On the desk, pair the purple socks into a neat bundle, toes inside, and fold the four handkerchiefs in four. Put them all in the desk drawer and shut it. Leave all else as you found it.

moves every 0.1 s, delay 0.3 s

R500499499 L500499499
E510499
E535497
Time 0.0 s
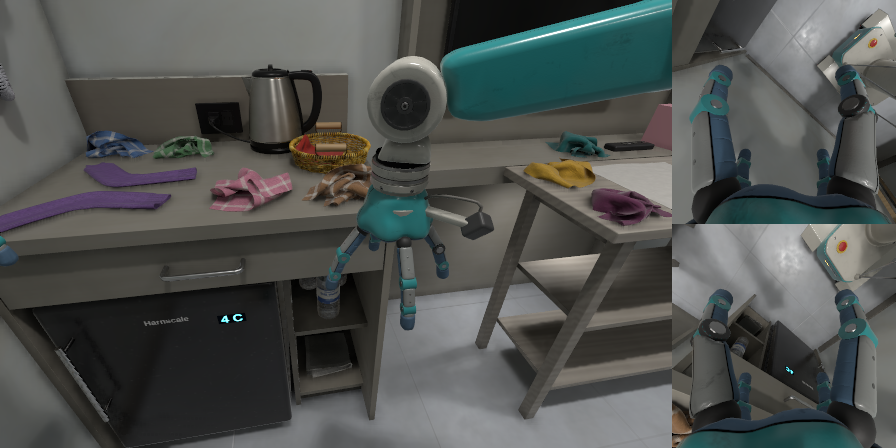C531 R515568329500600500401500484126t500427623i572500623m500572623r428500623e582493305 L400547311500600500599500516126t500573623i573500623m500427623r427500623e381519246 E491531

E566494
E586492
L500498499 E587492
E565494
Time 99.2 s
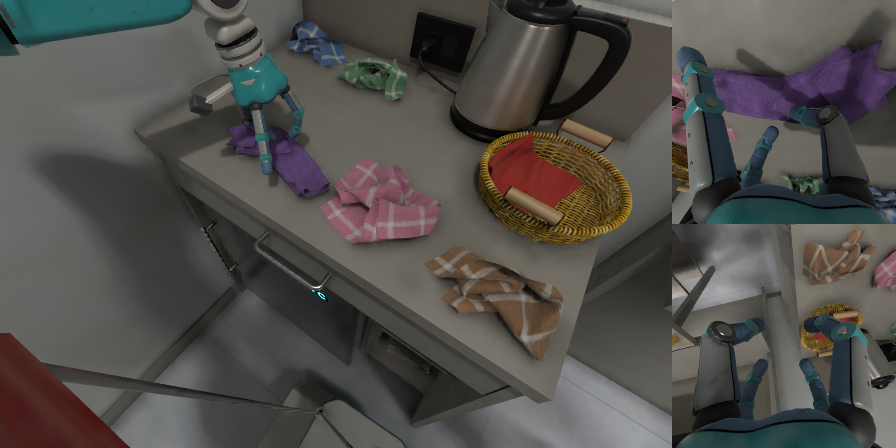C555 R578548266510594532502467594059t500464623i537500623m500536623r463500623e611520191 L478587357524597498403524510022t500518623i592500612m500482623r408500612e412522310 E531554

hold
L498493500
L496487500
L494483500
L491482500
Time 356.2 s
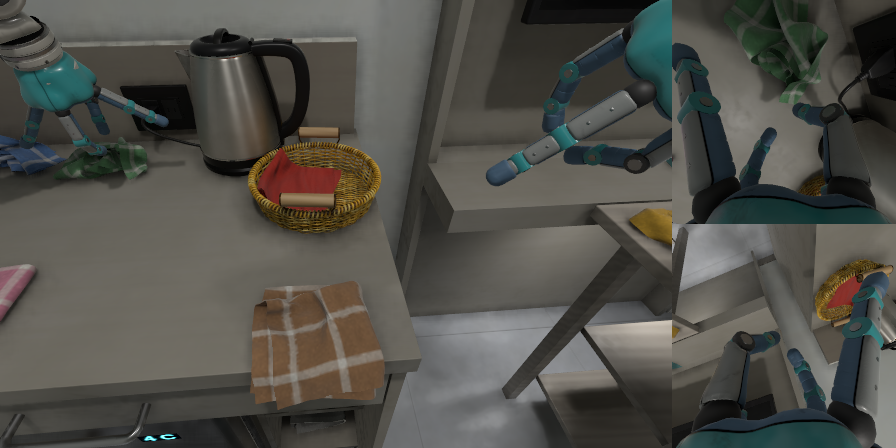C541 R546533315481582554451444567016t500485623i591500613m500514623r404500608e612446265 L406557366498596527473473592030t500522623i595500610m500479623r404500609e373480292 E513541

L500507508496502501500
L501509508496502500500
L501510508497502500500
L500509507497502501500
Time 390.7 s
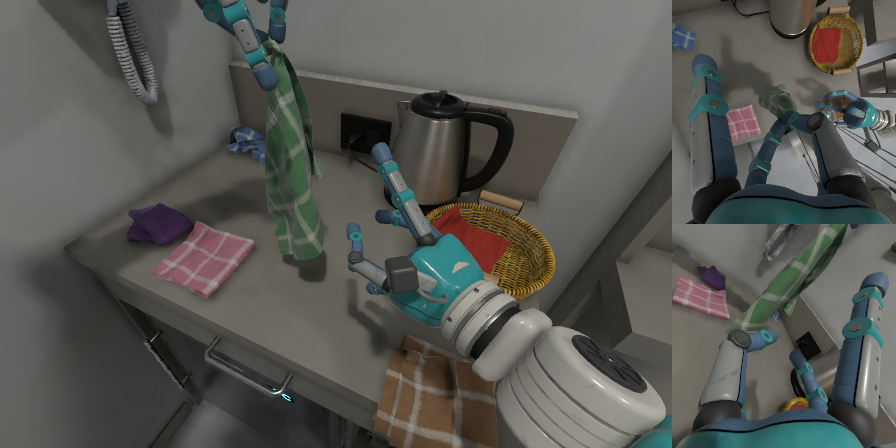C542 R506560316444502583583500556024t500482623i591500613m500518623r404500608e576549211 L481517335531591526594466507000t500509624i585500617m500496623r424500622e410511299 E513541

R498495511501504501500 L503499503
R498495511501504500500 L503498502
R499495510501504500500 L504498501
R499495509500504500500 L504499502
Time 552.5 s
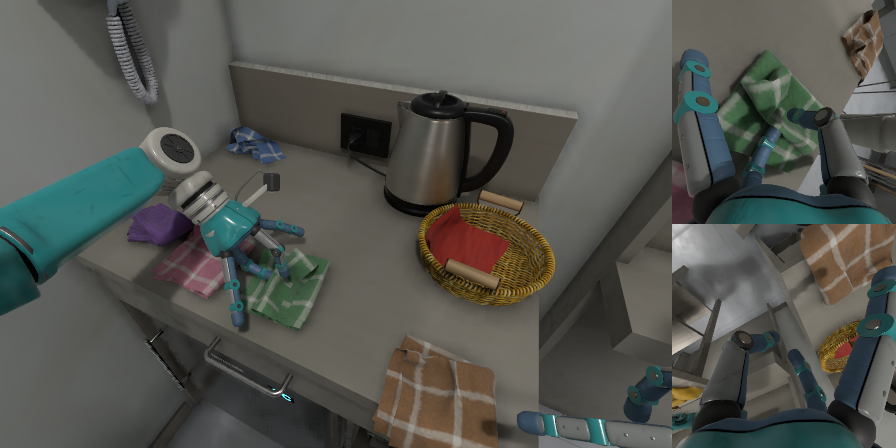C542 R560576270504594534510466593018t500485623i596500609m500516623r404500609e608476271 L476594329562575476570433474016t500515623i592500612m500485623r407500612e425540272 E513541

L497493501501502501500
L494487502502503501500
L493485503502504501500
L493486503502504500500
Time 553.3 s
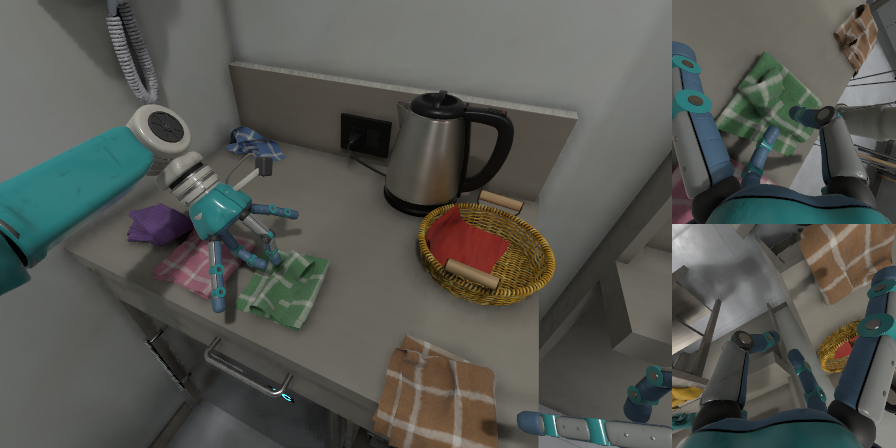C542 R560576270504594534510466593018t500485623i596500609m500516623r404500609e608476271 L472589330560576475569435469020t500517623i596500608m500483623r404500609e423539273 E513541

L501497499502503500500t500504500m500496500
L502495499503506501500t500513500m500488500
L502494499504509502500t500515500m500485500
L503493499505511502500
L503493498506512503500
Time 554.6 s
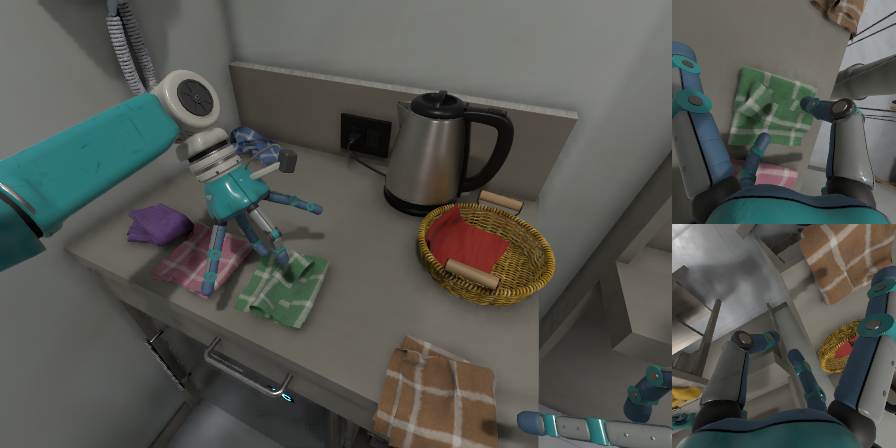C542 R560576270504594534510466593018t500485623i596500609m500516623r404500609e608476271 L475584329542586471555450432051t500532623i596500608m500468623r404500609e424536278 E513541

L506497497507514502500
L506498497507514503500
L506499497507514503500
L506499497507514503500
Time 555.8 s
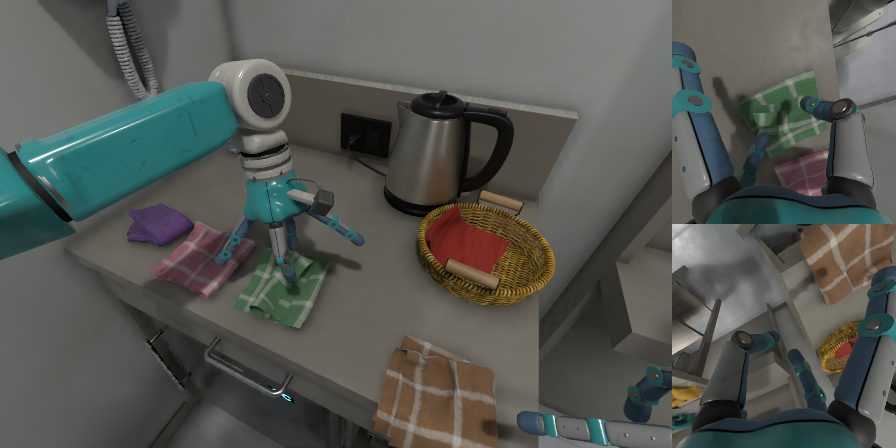C542 R560576270504594534510466593018t500485623i596500609m500516623r404500609e608476271 L483583327513598482503482402051t500532623i596500608m500468623r404500609e427533282 E513541

L507503497507513503500
L507507497507512503500
L507510497506512502500
L505511497504510502500
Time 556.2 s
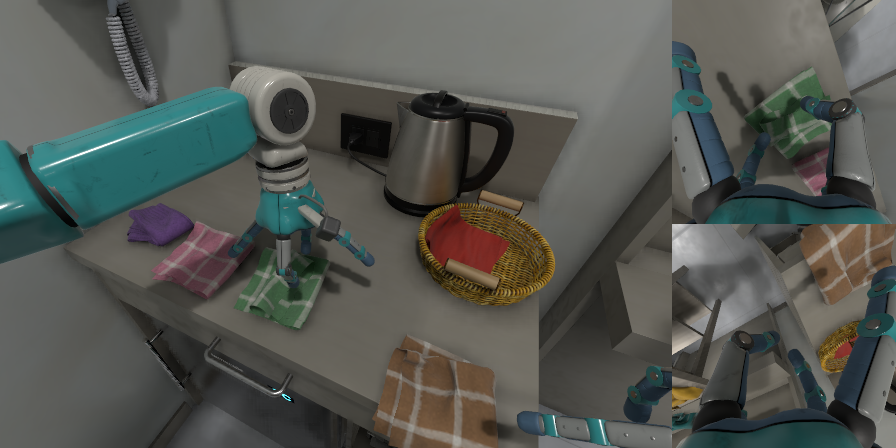C542 R560576270504594534510466593018t500485623i596500609m500516623r404500609e608476271 L485585326506599490482491402051t500532623i596500608m500468623r404500609e428533282 E513541

L504509498503507501500
L502504498502503500500
hold
hold
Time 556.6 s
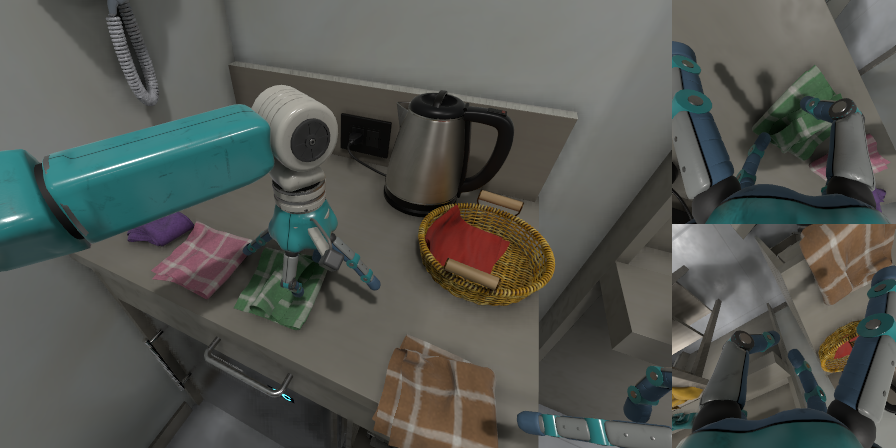C542 R560576270504594534510466593018t500485623i596500609m500516623r404500609e608476271 L488590325501600498465499406051t500532623i596500608m500468623r404500609e430533282 E513541

hold
L500501500
L500504500
L499507500500500501500
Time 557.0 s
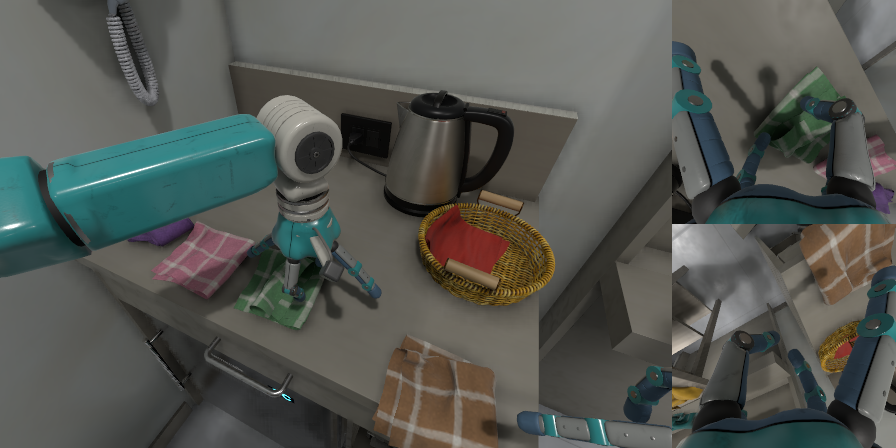C542 R560576270504594534510466593018t500485623i596500609m500516623r404500609e608476271 L489591325500600500462500407051t500532623i596500608m500468623r404500609e430533282 E513541

L498508500
L497508501
L494507502
L492504503
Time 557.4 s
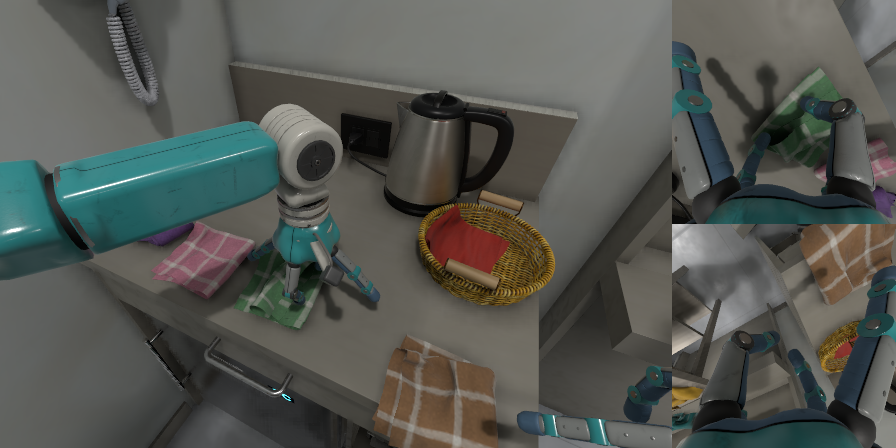C542 R560576270504594534510466593018t500485623i596500609m500516623r404500609e608476271 L488594325500600500463500407051t500532623i596500608m500468623r404500609e430533281 E513541

L490501503
L490499503e491498503
L490499504
L489499504
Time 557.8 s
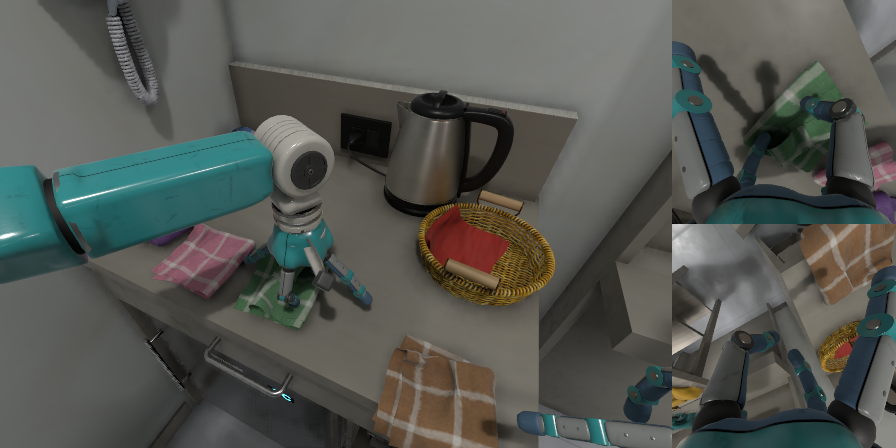C542 R560576270504594534510466593018t500485623i596500609m500516623r404500609e608476271 L486597326500600500463500407051t500532623i596500608m500468623r404500609e430534281 E513541

L489498504
L489498504
L490499503
L492499502
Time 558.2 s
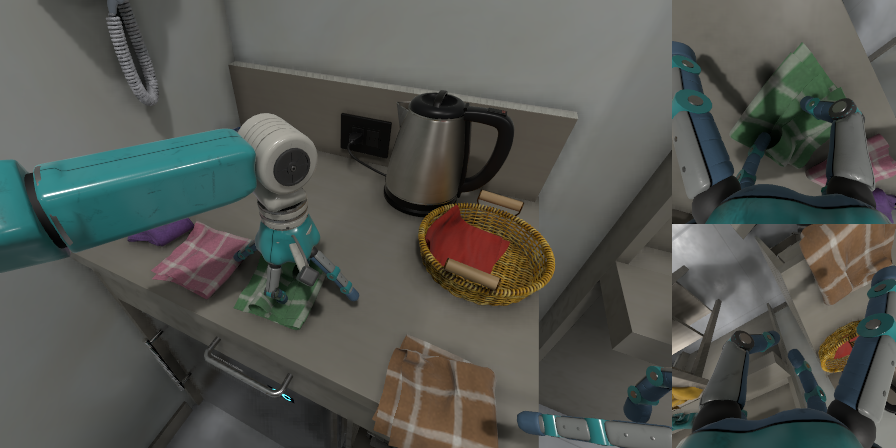C542 R560576270504594534510466593018t500485623i596500609m500516623r404500609e608476271 L481597328500600500463500407051t500532623i596500608m500468623r404500609e426533282 E513541

L494498502
L496498501
hold
L500499499
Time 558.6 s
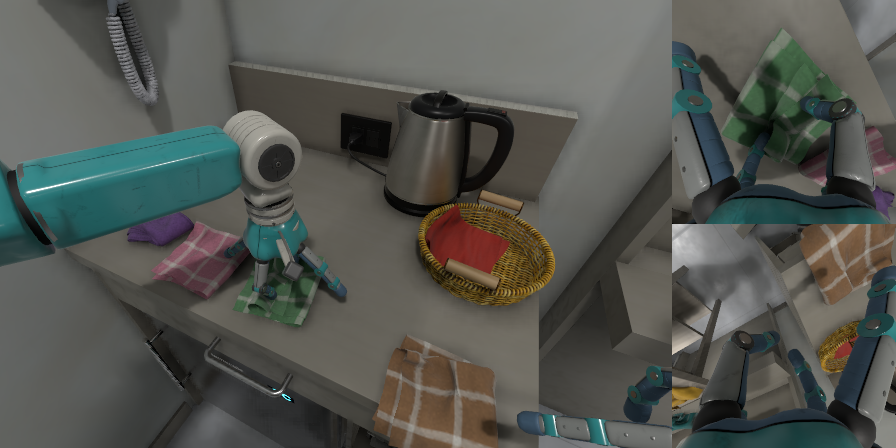C542 R560576270504594534510466593018t500485623i596500609m500516623r404500609e608476271 L477597329500600500463500407051t500532623i596500608m500468623r404500609e423533282 E513541

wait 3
L498499500
L495498501
L492498502
L490499502
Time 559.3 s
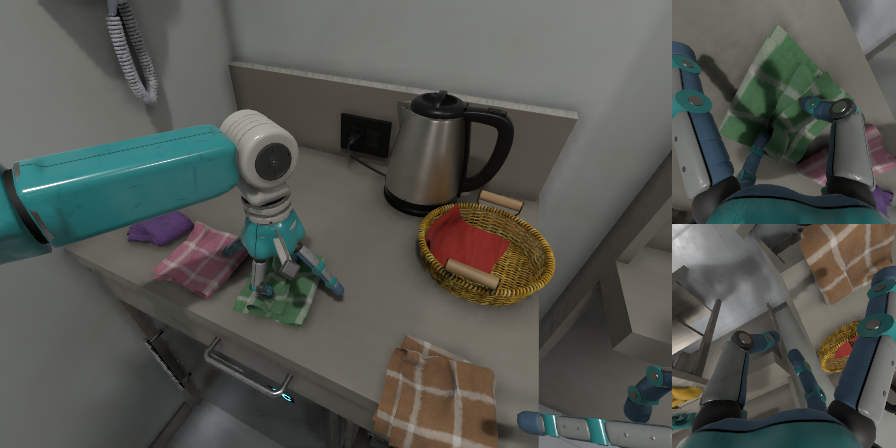C542 R560576270504594534510466593018t500485623i596500609m500516623r404500609e608476271 L476597330500600500463500407051t500532623i596500608m500468623r404500609e423533282 E513541

L488499503
L487498504
L488498504
L490498503
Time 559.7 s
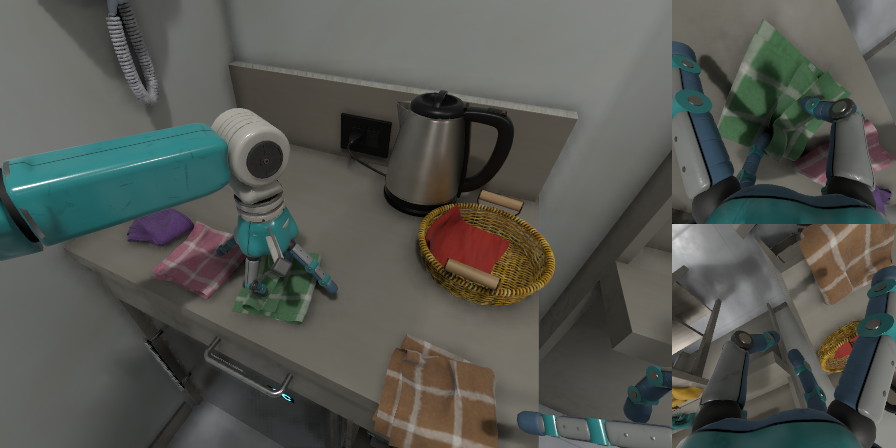C542 R560576270504594534510466593018t500485623i596500609m500516623r404500609e608476271 L473597331500600500463500407051t500532623i596500608m500468623r404500609e420533282 E513541

L492498502
L494498501
L496499500
hold
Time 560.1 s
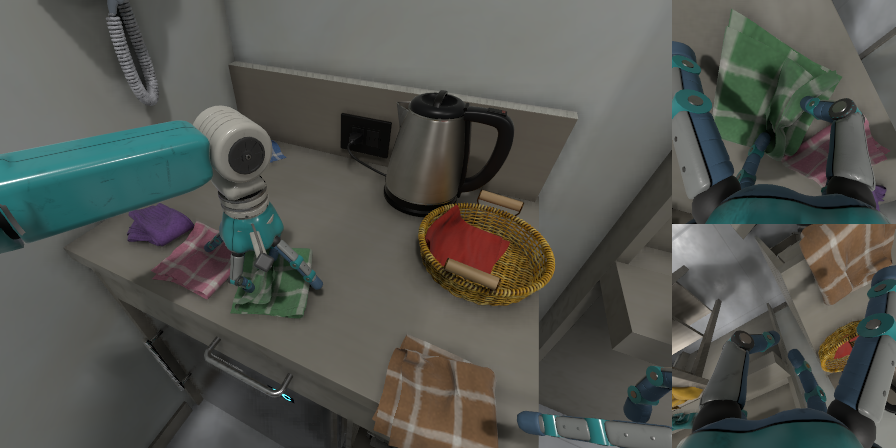C542 R560576270504594534510466593018t500485623i596500609m500516623r404500609e608476271 L468596333500600500463500407051t500532623i596500608m500468623r404500609e417532282 E513541

hold
hold
hold
L498497500
L496496500
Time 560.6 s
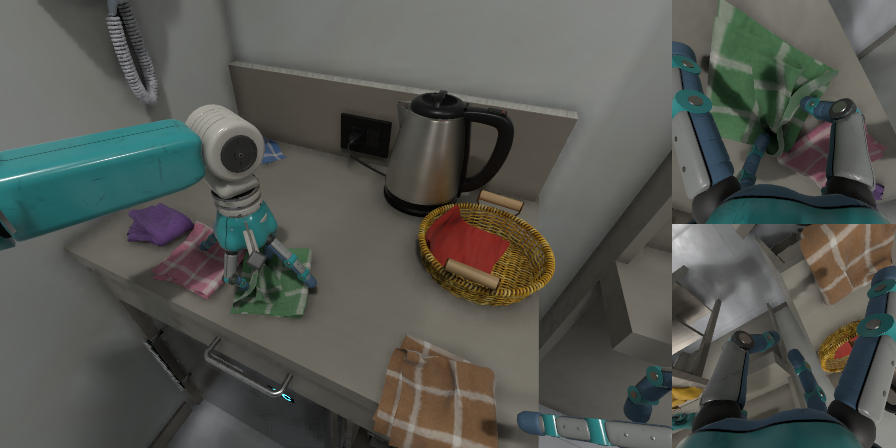C542 R560576270504594534510466593018t500485623i596500609m500516623r404500609e608476271 L467596333500600500463500407051t500532623i596500608m500468623r404500609e416532282 E513541

L494495499
L492495499
L491494500
L490493500
L491492500
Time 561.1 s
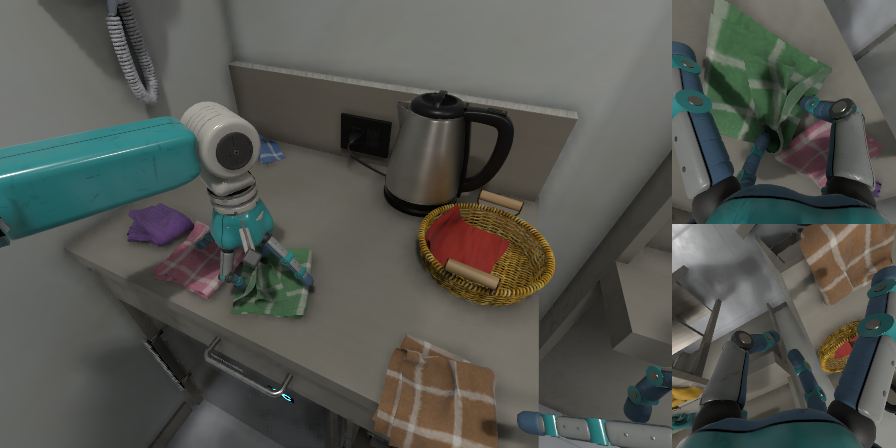C542 R560576270504594534510466593018t500485623i596500609m500516623r404500609e608476271 L465595333500600500463500407051t500532623i596500608m500468623r404500609e414532282 E513541

L492492500
L494492499
L496490499
L498489499
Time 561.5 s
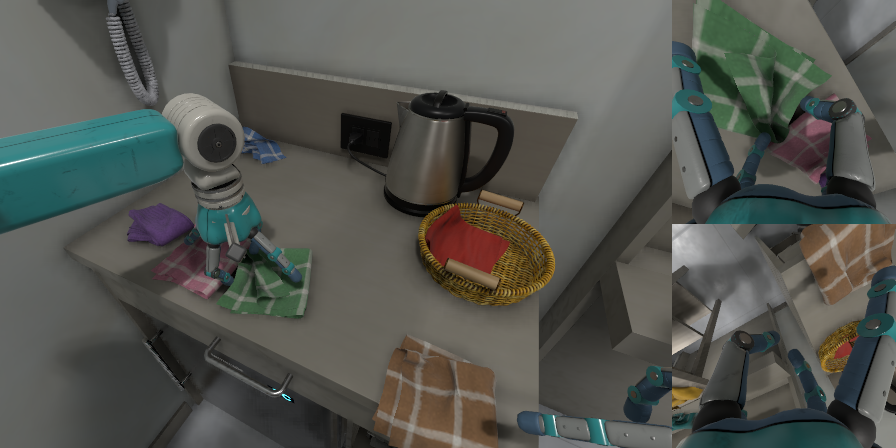C542 R560576270504594534510466593018t500485623i596500609m500516623r404500609e608476271 L461593333500600500463500407051t500532623i596500608m500468623r404500609e411531281 E513541

L499489500
L499491500
L499493500
L499495499
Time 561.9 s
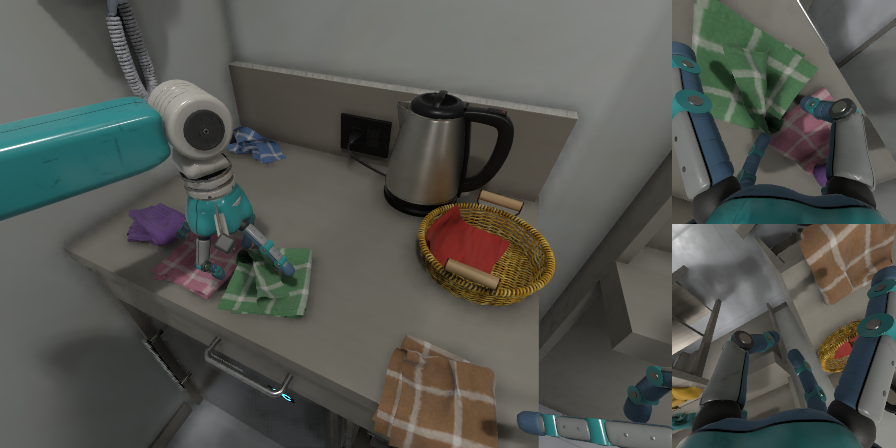C542 R560576270504594534510466593018t500485623i596500609m500516623r404500609e608476271 L459589333500600500462500407051t500532623i596500608m500468623r404500609e408531281 E513541

hold
hold
hold
hold
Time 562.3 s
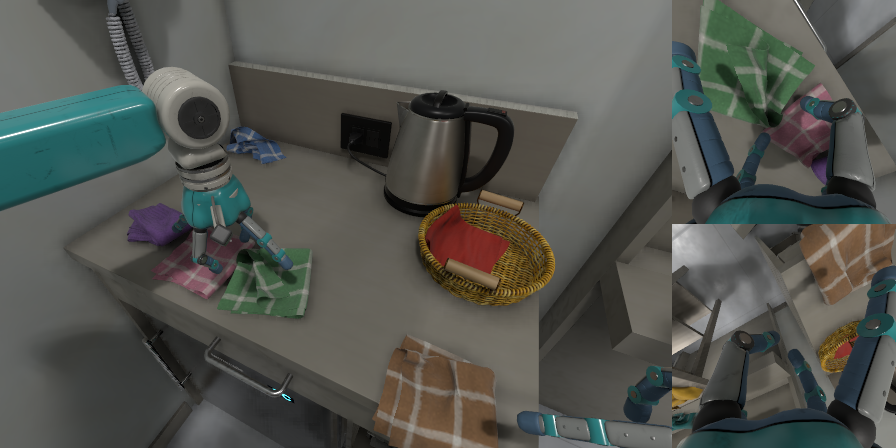C542 R560576270504594534510466593018t500485623i596500609m500516623r404500609e608476271 L459586333500600500463500407051t500532623i596500608m500468623r404500609e407530282 E513541

L503499499500503500500t500491500m500508500
L505498498500507499500t500487500m500512500
L507498497500510499500t500487500m500512500
L508498496500513500500t500491500m500512500
L511498496500515500500t500494500m500506500
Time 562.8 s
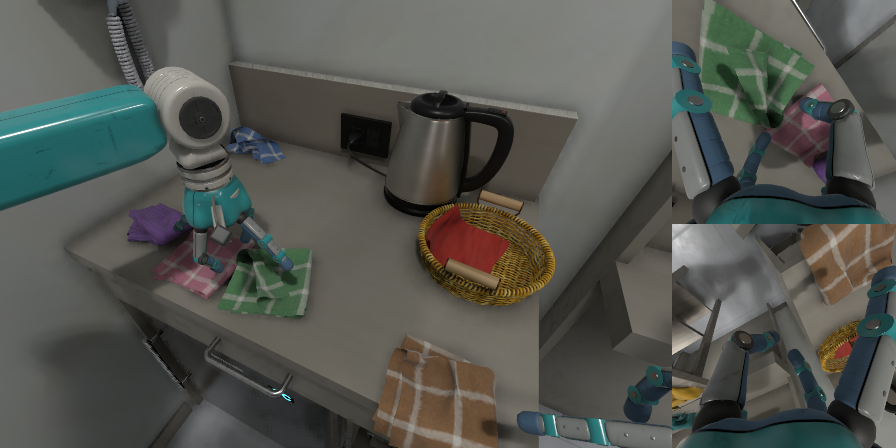C542 R560576270504594534510466593018t500485623i596500609m500516623r404500609e608476271 L460587333500600500460500409044t500528624i596500608m500471623r404500609e408530282 E513541

L512498495500516500500m500506500
L511498494500516500500t500496498i500500501m500505498
L511498495500516500500t500493497i497500503m500510496r502500502
L511498495500516500500t500499500i500500501m500501500r500500499
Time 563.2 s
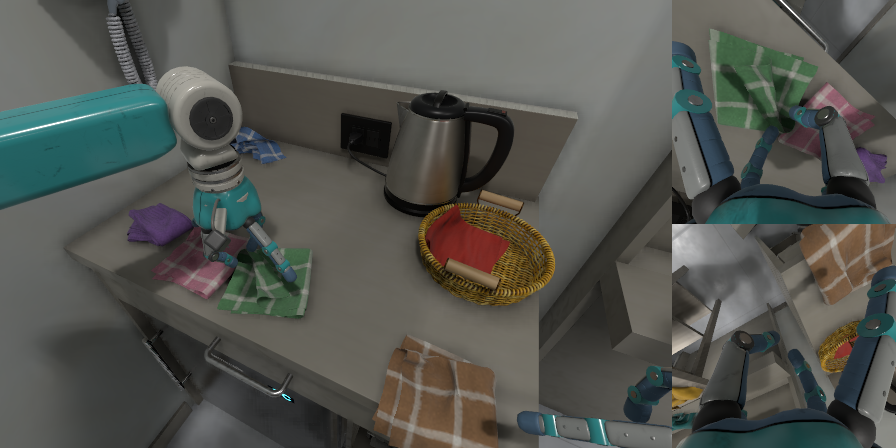C542 R560576270504594534510466593018t500485623i596500609m500516623r404500609e608476271 L463586332500600500444500417022t500517624i596500608m500482624r404500609e409529283 E513541

L511499495500516500500t500502501
L511499495500517500500
L511499495500517500500r497500497
L511501494500516500500i501500499r497500497
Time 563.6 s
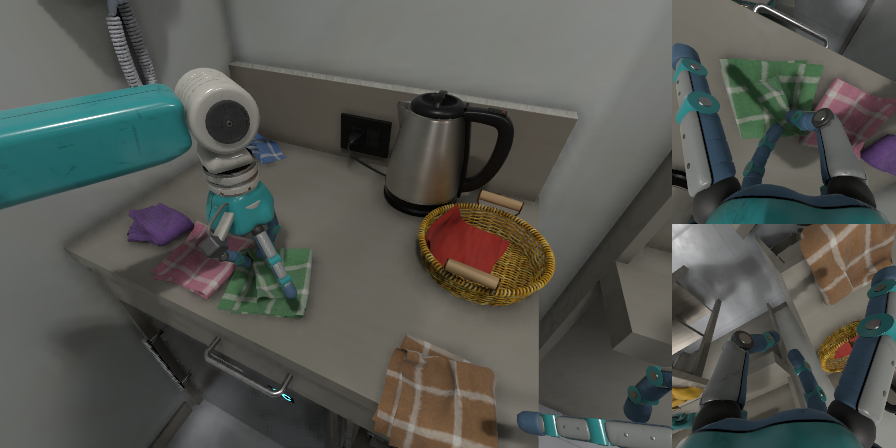C542 R560576270504594534510466593018t500485623i596500609m500516623r404500609e608476271 L469586330500600500423500436011t500512622i595500610m500488622r405500610e411528285 E513541

L511503494500516499500
L511504495500516499500
L511505495500516500500
L510505494500515500500
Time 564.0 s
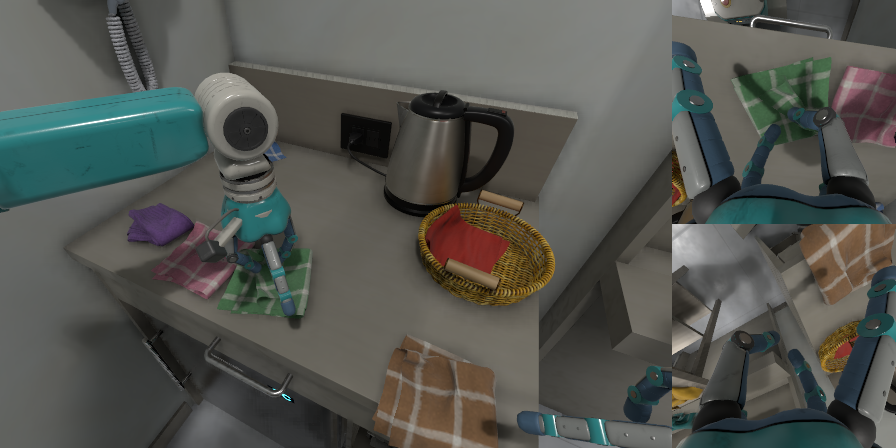C542 R560576270504594534510466593018t500485623i596500609m500516623r404500609e608476271 L473587328500600500411500455016t500515623i596500609m500486623r407500611e413527287 E513541

L509505495500513500500
L508504496500511500500
L506502497500508500500
L502501498500504500500
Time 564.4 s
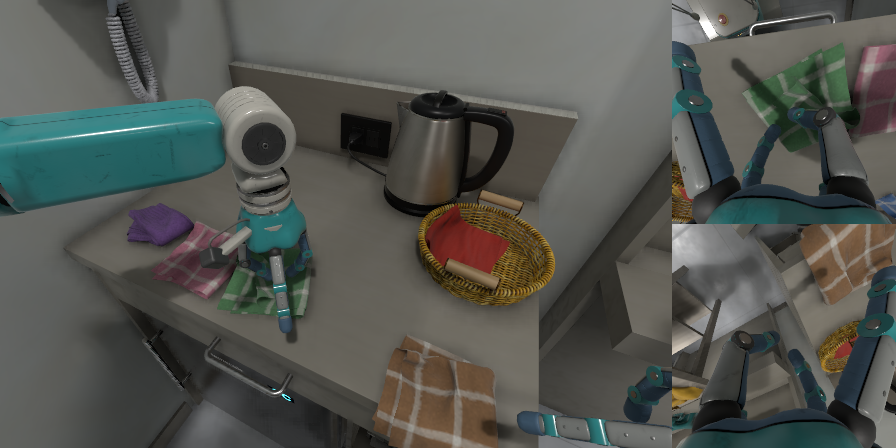C542 R560576270504594534510466593018t500485623i596500609m500516623r404500609e608476271 L478590325500600499402500480016t500515623i596500608m500486623r407500611e416527288 E513541

hold
hold
hold
L500500499500499500500
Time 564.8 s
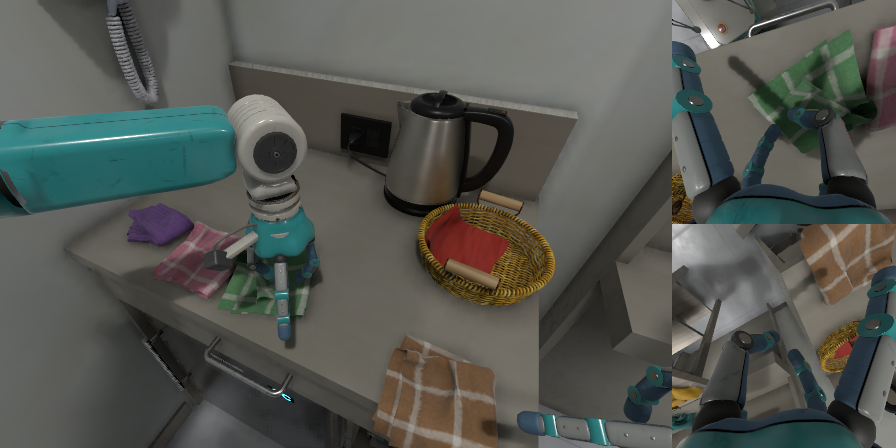C542 R560576270504594534510466593018t500485623i596500609m500516623r404500609e608476271 L480591325500600499401500490016t500515623i596500608m500486623r407500611e418527289 E513541

L500503499501498500500
L501506500501497500500
L501507500500497500500
L501507499500497500500
L500507499501496500500
